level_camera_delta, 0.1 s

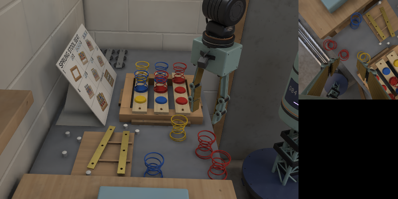R 199 557 793, -1 100 1, -69 -2 72, 74. Base. Camera 1575, 1 55 84, 100 -2 0

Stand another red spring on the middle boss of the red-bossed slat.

R509522479498500499500 B500500500
